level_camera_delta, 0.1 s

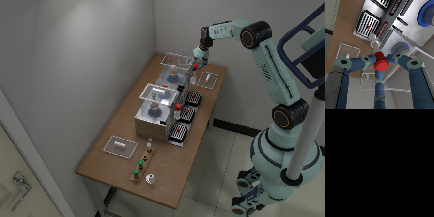R 181 1063 1373, -22 97 10, -91 -24 35, 23, tips 0 -16 143, 16 13 146, -19 11 146. Base. Camera 2078, -1 72 69, 100 2 0

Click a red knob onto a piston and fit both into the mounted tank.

R500506500500500500484t500522487i473482482m528485484 B500500500
